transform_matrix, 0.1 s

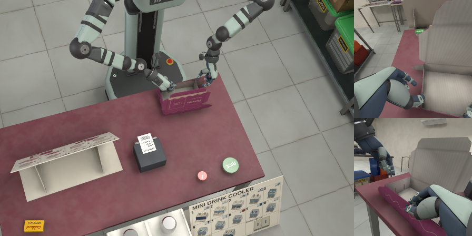R 402 -29 49, -4 68 -73, 97 20 13, 0, tips 13 36 104, 17 45 105, 3 41 104, -10 38 101. L 446 91 92, 1 -61 -79, -80 -47 36, 15, tips 13 -20 104, 13 -58 105, 5 -37 62, -9 -34 55. Base. Camera 1336 -567 1876, -37 24 -90, 35 93 11
right matrix: -0.230 0.972 -0.042 0.402 0.708 0.197 0.679 -0.029 0.668 0.126 -0.733 0.049; gripper: 0.000; thumb: 0.013 0.036 0.104; index: 0.017 0.045 0.105; middle: 0.003 0.041 0.104; ring: -0.010 0.038 0.101
left matrix: 0.594 -0.805 0.008 0.446 -0.632 -0.472 -0.615 0.091 0.498 0.360 -0.789 0.092; gripper: 0.015; thumb: 0.013 -0.020 0.104; index: 0.013 -0.058 0.105; middle: 0.005 -0.037 0.062; ring: -0.009 -0.034 0.055
base: 0.000 0.000 0.000

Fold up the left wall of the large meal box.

right matrix: -0.230 0.972 -0.048 0.401 0.709 0.202 0.675 -0.029 0.666 0.121 -0.736 0.046; thumb: 0.011 0.068 0.084; index: 0.016 0.020 0.090; middle: 0.005 0.033 0.099
left matrix: 0.456 -0.890 -0.024 0.442 -0.722 -0.354 -0.594 0.094 0.520 0.288 -0.804 0.090; gripper: 0.010; thumb: 0.013 -0.025 0.103; index: 0.013 -0.053 0.104; middle: 0.006 -0.037 0.062; ring: -0.008 -0.034 0.055
